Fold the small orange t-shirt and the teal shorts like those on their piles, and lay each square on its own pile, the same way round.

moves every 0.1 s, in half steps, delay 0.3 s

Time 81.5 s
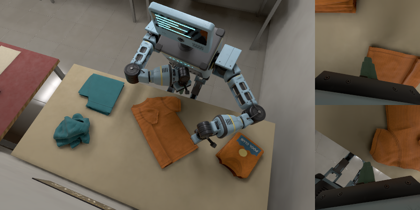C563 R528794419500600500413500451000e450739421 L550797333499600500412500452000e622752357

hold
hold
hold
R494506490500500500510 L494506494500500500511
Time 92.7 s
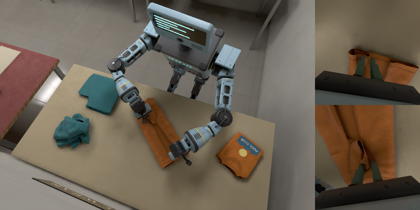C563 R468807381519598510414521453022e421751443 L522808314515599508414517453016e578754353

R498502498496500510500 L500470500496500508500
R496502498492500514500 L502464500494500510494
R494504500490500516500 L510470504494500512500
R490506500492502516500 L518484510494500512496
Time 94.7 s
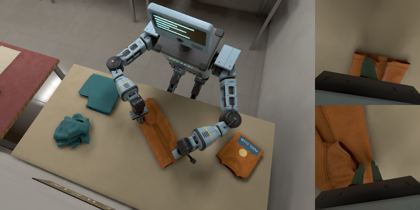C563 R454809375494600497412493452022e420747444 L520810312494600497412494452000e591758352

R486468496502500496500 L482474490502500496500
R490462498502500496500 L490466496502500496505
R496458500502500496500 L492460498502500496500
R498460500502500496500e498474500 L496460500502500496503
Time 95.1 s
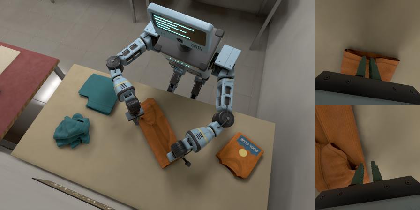C563 R449806373496600498412495452022e419746444 L513808309496600498412495452011e581756352

R498462500 L496464500
R498466500502500498500 L498468498502500498500
R500474500 L500476500
R500484500 L500484500500500498500
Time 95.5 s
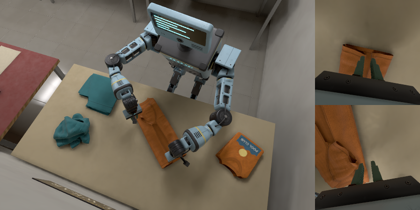C563 R448797373499600499412498452022e419742444 L512799308498600499412498452019e576751352

R500492500 L500492500
hold
hold
B500499501
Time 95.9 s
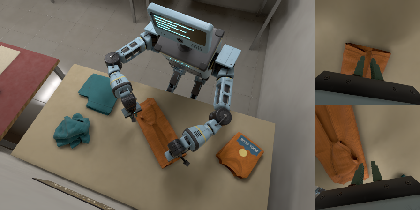C563 R448792373499600500412499452022e419739444 L511795308500600500412500452019e575749352

B502497507
B504492517
B506486530
B508481542
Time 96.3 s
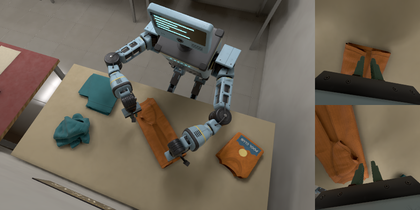C563 R448792373499600500412499452022e419738444 L512795308500600500412500452019e574748352

B510477553
R500500500 B512473561
B513470567
B514468572
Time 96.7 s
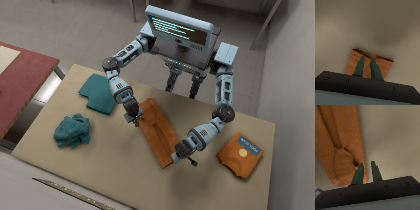C563 R452792364499600500418499443022e416738434 L523795306500600500418500443019e579748356

B515467575
B515468574
B515469572
B514470568
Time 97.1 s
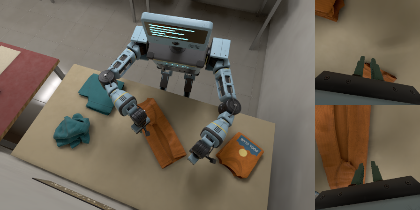C563 R464792348499600500432499427022e414738409 L545795306500600500432500427019e590748366

B512473562
B510476553
B509481544
B507486533
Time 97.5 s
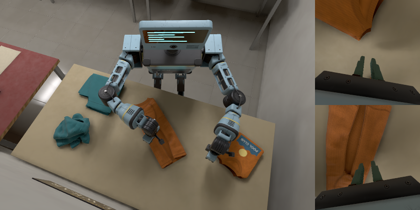C563 R478792335499600500447499415022e418738383 L566795310500600500447500415019e599748380

B504491520
B501496508
hold
hold
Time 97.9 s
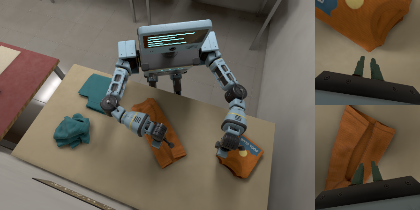C563 R490792328499600500460500408022e423738367 L580795316500600500460500408019e603748389

hold
hold
hold
hold
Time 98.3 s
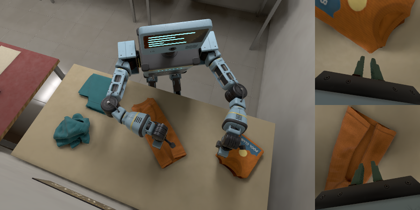C563 R491792328499600500461499408022e424738365 L581795316500600500461500408019e603748390

hold
R502502494500494498500 L486502500500494502503
R502504486500486498503 L470504501500486502504
R504508480500478496500 L450504501500478502500
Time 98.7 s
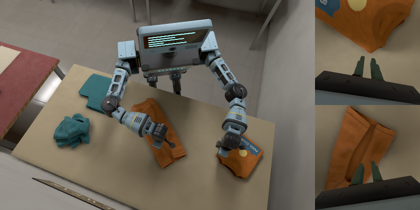C563 R491792328499600500461499408022e424738365 L581795316500600500461500408019e603748390

R506510474500472496500 L438506503500472504500
R505510470500470496500 L434508503500470506500
R505508470500470494504 L436506503500470506505
R506510472500470494500 L434506503500470504500
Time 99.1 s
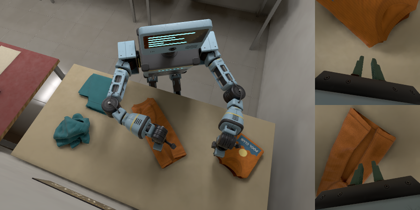C563 R491793324502600500472500404025e425739365 L573795316498600499473499404023e601749389

R506510472500470494500 L432506503500470504500
R506510472500470494500 L432506501500470506500
R506510472500470496503 L434506501500470506504
R506510472500470496500 L436508503500470504500e470504491
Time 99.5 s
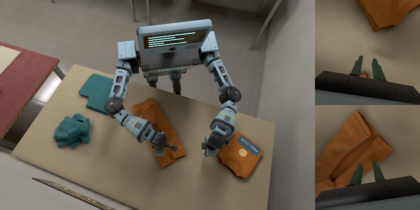C563 R492795318505600501495501400029e428741365 L558797317495600498496498400028e595752387

R506510472500468494500 L434508503500470504500
R505510470500470494500 L434506501500470506500
R506510472500470496504 L434506501500470506504
R506508474500472496500 L440506501500472504500
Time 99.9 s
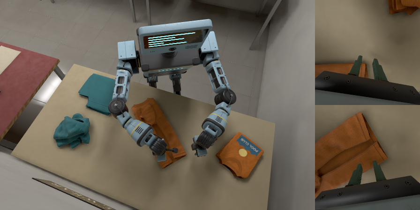C563 R494797311509600503519501402032e434742364 L543798318492600497519498402032e588754385

R506506478500476496500 L446506503500476504500
R504506482500482496500 L460504503500482504500
R502504488500488498500 L474502500500488502500
R502502494500494500500 L486500500
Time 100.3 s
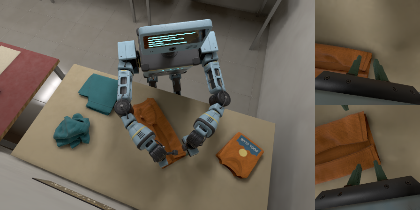C563 R495799306511599505538501407036e441743364 L531800318489599495538499408036e581756384

R500500498
hold
hold
R500520502 L496520498
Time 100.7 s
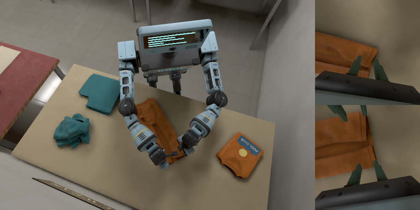C563 R495800303512599507547500412036e447744364 L524800318488599494547500412036e576757383

R500540502 L492542498
R500552502500500498500 L494552498
R500546500 L498546498
R500528500 L500528500
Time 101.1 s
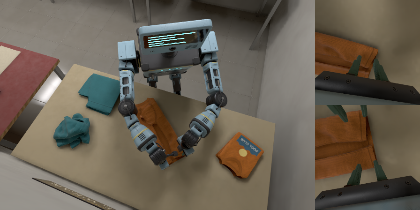C563 R495803303512599507547500412036e447744364 L524803318488599494547500412036e576757383

hold
hold
hold
hold
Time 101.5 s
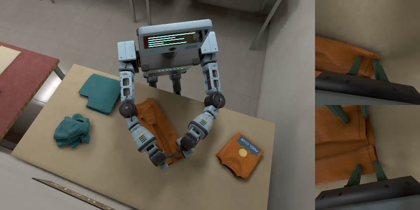C563 R495811303513599506547500412036e447749364 L523811318488599494547500412036e575762384

hold
hold
R500504500 L500504500
R500506502 L500506500
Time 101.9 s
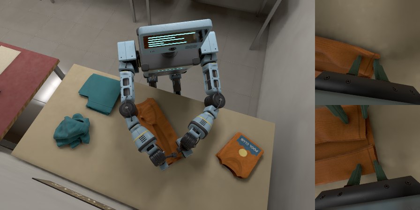C563 R495811303513599506547500412036e447749364 L523811318488599494547500412036e575762384

R500508502
R502508500 L500506500
R502508500
R500508502500500502490 L500506500500500500490
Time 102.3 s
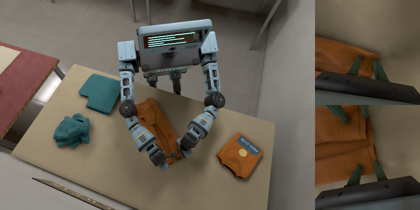C563 R495811303513599506547500412036e447749364 L523811318488599493547500412036e575762384

hold
L500508500
R500508500
R502510500502500500490 L498508500502500500490
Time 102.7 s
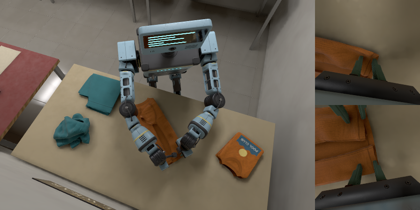C563 R495811303512599506547499412027e447750364 L523811318488599493547500412026e575762384

R502508500502500500490 L500508500502500500490
R500510500500498500491 L500508500500500500492
hold
R500508500502500500500
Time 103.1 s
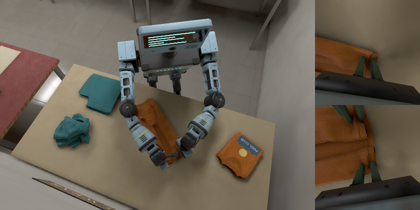C563 R495811303512599506547500412017e447750365 L523811318488599493547500412017e574762384

hold
L500508500502500500495
hold
hold
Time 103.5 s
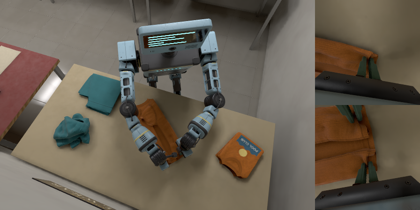C563 R495811303512599506547499412008e447750365 L523811318488599493547499412009e575762384

R500510500
hold
L500510500
R500508500
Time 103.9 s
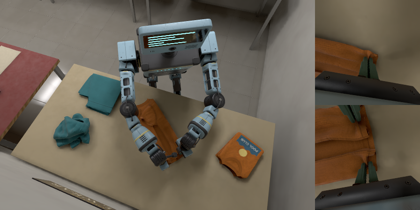C563 R495811303512599506547500412008e448750365 L523811318488599493547499412003e574762384

L500508500
hold
R500510500
hold
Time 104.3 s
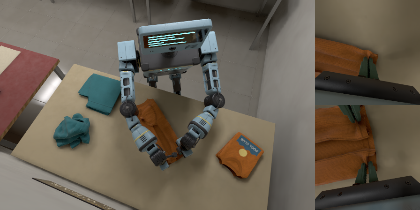C563 R495811303512599506547500412008e448750365 L523812318488599493547499412003e574762384

hold
R500508500 L500510500
hold
R500510500
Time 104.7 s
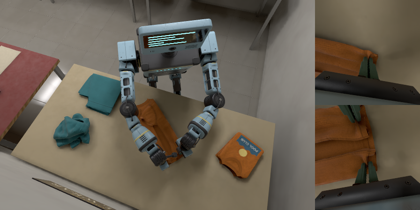C563 R495811303512599506547500412008e448750365 L523811318488599493547499412003e574762384

L500508500
hold
hold
hold
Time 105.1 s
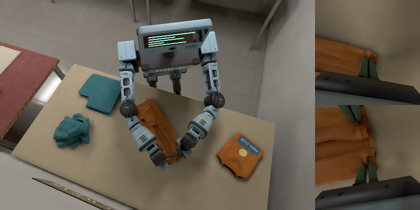C563 R495811303512599506547500412008e448750365 L523812318488599493547499412003e574762384

R500508500 L500510500
hold
hold
R500510500 L500508500
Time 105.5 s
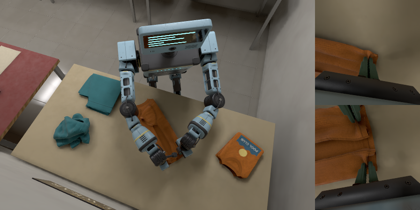C563 R495811303512599506547500412008e448750365 L523811318488599493547499412003e574762384

hold
hold
hold
L500510500
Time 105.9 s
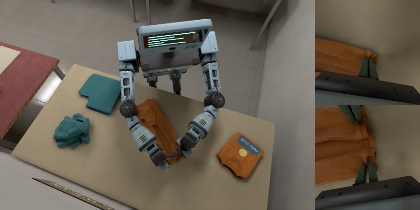C563 R495811303512599506547500412008e448750365 L523811318488599493547499412003e574762384

hold
hold
R500508500
L500508500
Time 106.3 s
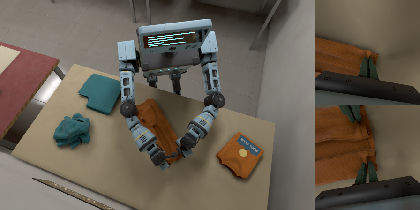C563 R495811303512599506547500412008e448750365 L523812318488599493547499412003e574762384

R500510500
hold
hold
L500510500
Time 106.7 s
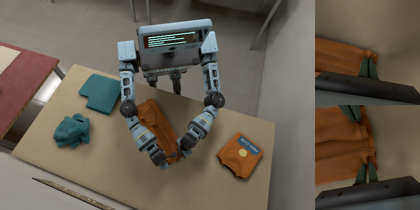C563 R495811303512599506547500412008e448750365 L523811318488599493547499412003e574762384

hold
hold
hold
hold
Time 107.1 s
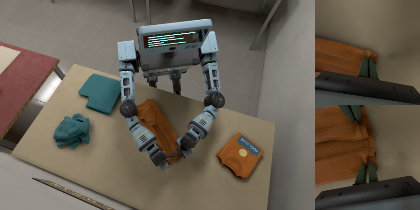C563 R495811303512599506547500412008e448750365 L523812318488599493547499412003e574762384

hold
L500508500
hold
R500508500
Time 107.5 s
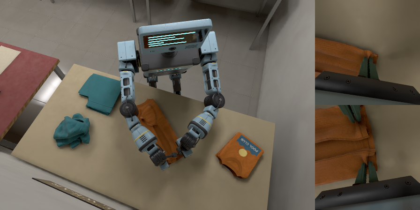C563 R495811303512599506547500412008e448750365 L523812318488599493547499412003e574762384

L500510500
hold
R500510500
L500508500
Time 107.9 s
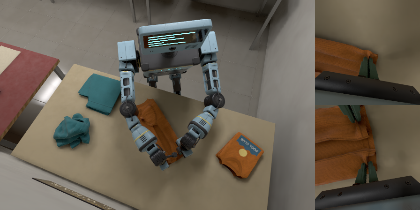C563 R495811303512599506547500412008e448750365 L523811318488599493547499412003e574762384

hold
hold
L500510500
hold
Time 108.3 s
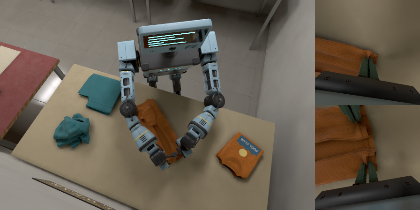C563 R495811303512599506547500412008e448750365 L523811318488599493547499412003e574762384

hold
hold
hold
L500508500
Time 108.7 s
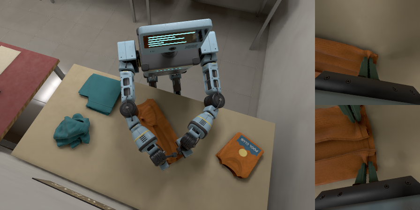C563 R495811303512599506547500412008e448750365 L523812318488599493547499412003e574762384

hold
hold
hold
hold
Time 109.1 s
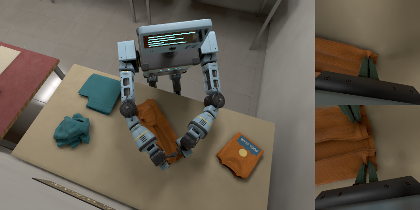C563 R495811303512599506547500412008e448750365 L523811318488599493547499412003e574762384

R498502500 L500500500
R496492502500500498500 L498492502500498502500
R496478502498502498495 L498478504498498500500
R496466504 L498466506
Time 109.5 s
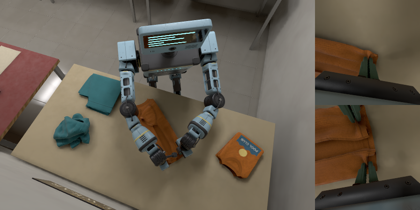C563 R495811303512599506547500412008e448750365 L523811318488599493547499412003e574762384

R498462506498500498500 L496462506498500498500
R498464506496500498500 L496464506
R494464506 L496464508498500500500
R494462508498500498500 L494464510496500498500
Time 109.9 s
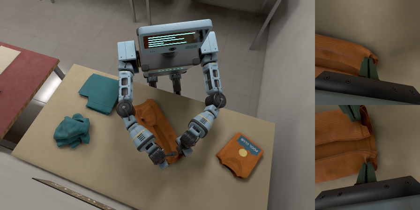C563 R495806304513599505547498412003e443748364 L523806319488599492548498412003e576761384

R494464512498500498500 L494464510
R492468514496500498500 L494466512498500498500
R492468514 L492468514496500498500
R492468514498500498500 L492470516
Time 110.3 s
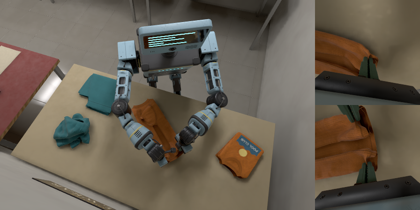C563 R494798306515599503547495412003e437744364 L521798321490599490548496412003e577758384

R492470514498498498500 L492472516498500498500
R492474514498500498500 L492474514
R494480510498500500500 L494480510498500500500
R496488508 L496488506
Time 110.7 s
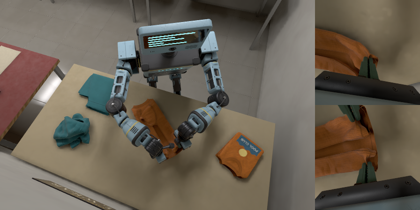C563 R492791309516599500547493412003e431741364 L520791324491599487548493412003e578756383

R498496504500500500500 L500496504
hold
L500500500
R500500500
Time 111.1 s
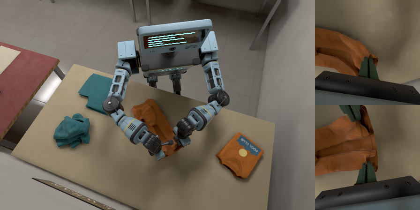C563 R491787312516599499547492412003e427739365 L519787326491599486548492412003e579755383

R500498500 L498498500
R496490506498500500500 L496490506498500498500
R492480512496500498500 L492480512
R488466520496500498500 L488468520496500496500
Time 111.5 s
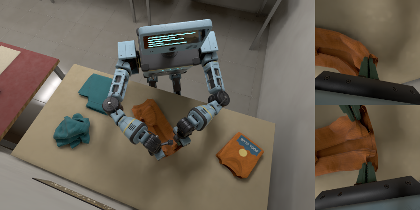C563 R491787311516599499547492412003e426739365 L519787326491599486547492412003e579755383

R484458528496500498500 L484460528494500496500e508468496
R483458534496500496500 L483458534494502496500e512458496
R481462536494500496500 L481462536494502496500e508456496
R479466536494500498500 L479466538494500496500e508458498
